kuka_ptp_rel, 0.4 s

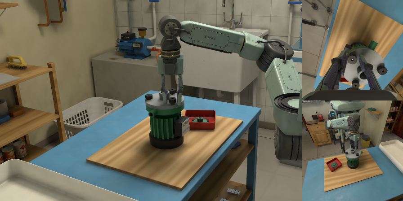R joints 76 109 -68 99 -67 107 104, 651 -171 205, 0 0 -100, 96 29 0, 35. Torso joints 583. Base. Camera 170 943 676, 42 -83 -37, -90 -43 -6

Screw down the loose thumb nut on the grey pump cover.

PTP_REL {A1 -0.08, A2 0.25, A3 -0.07, A4 -0.24, A5 0.09, A6 0.09, A7 -51.62}
SET_torso({t1 -0.8})
